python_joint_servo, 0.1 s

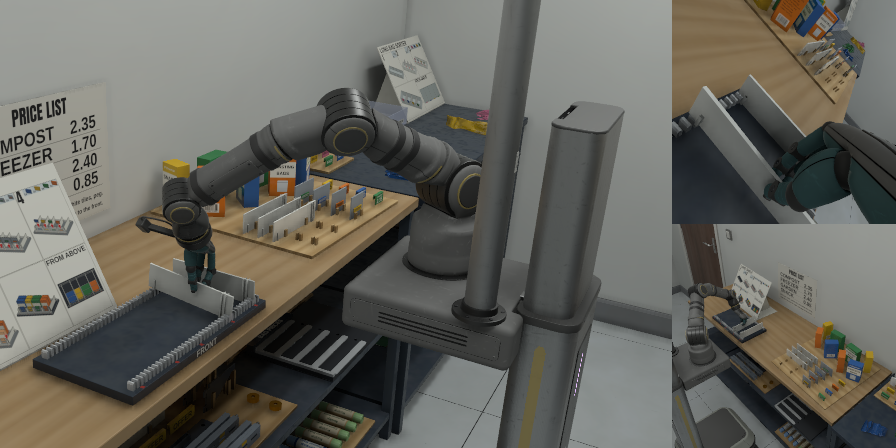R joints -61 55 -34 82 0 64 123, 466 209 72, 4 12 -99, 7 -99 -11, 0, tips 12 31 105, 18 43 105, 2 42 103. Torso joints 579. Base. Camera -358 1363 757, 40 -84 -36, -89 -45 6
arm.servo_j([-1.056, 0.953, -0.588, 1.423, 0.001, 1.120, 2.140])
arm.gripper.move(0.000)
arm.move_thumb(0.012, 0.031, 0.105)
arm.move_index(0.018, 0.043, 0.105)
arm.move_middle(0.002, 0.042, 0.103)
torso.move(0.579)
base.move(0.000, 0.000, 0.000)

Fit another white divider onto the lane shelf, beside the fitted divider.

arm.servo_j([-1.019, 0.976, -0.568, 1.377, 0.015, 1.160, 2.105])
arm.move_thumb(0.014, 0.043, 0.101)
arm.move_index(0.017, 0.037, 0.102)
arm.move_middle(0.004, 0.038, 0.101)
